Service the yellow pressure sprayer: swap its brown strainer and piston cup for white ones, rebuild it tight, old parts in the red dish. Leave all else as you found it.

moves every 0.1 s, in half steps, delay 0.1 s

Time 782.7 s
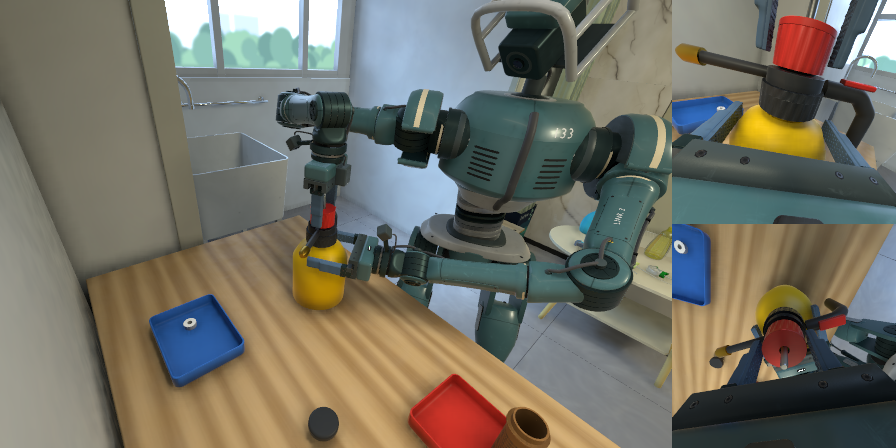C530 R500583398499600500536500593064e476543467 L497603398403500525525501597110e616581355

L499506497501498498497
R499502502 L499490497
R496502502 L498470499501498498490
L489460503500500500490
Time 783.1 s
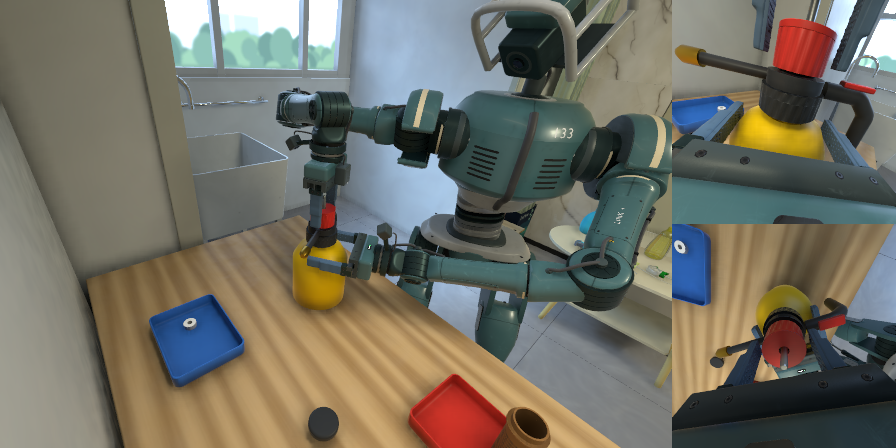C530 R500583398500600500536500593066e476543468 L497602398403500524524500597104e616581355

R499500502 L481466505500500500490
L484482504
hold
hold
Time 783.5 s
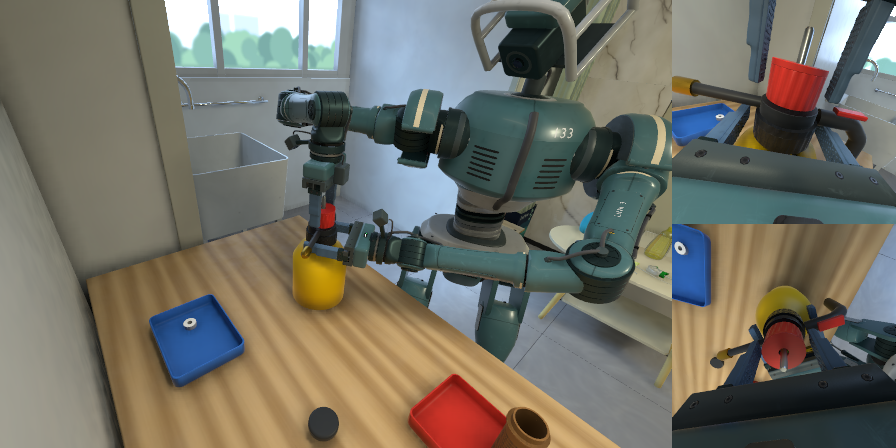C530 R499583399500600500536500593066e476542468 L494595399403500524524500597090e613576355

hold
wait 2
R501502498 L500502500500500500460
L500502500500500500460
L500500500500500500460
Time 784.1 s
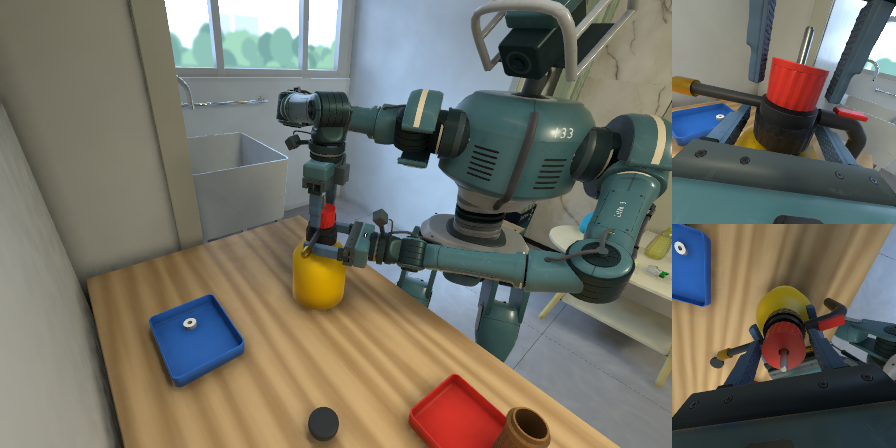C530 R499583398500600500536500593066e476542468 L494596399403500524524500597084e613576355

L500500500500500500460
L500500500500500500460
L500500500500500500490
L500500500500500500490
L500500500500500500490
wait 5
R499502502501500498460
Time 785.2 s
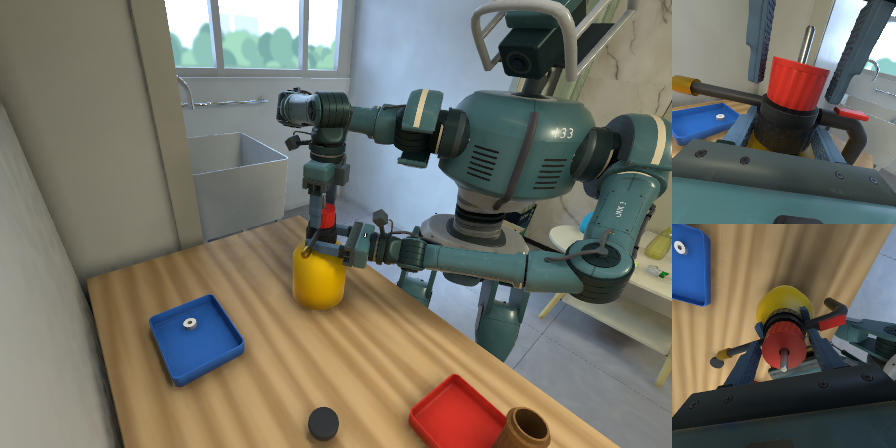C530 R499584398500600500536500593066e476542468 L494596399403500524524500597067e613576355

R499502502501500498460
R500500500500500500460
hold
hold
